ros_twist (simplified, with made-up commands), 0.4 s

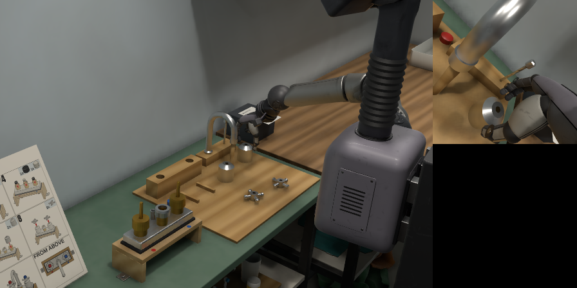R 521 -472 62, 0 -1 -100, 96 -29 0, 54, tips 13 6 104, 20 73 105, 6 73 105, -8 34 55. Base. Camera -210 1127 928, 41 -79 -45, -87 -49 7

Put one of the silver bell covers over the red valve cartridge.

twist: {linear: {x: 0.000, y: 0.001, z: -0.029}, angular: {x: 0.00, y: 0.00, z: 0.00}}
gripper: {position: 0.055}
thumb: {thumb_x: 0.000, thumb_y: 0.000, thumb_z: 0.000}
index: {index_x: 0.000, index_y: 0.000, index_z: 0.000}
middle: {middle_x: 0.000, middle_y: 0.000, middle_z: 0.000}
ring: {ring_x: 0.000, ring_y: 0.000, ring_z: 0.000}
cmd_vel: {linear: {x: 0.000, y: 0.000}, angular: {z: 0.000}}
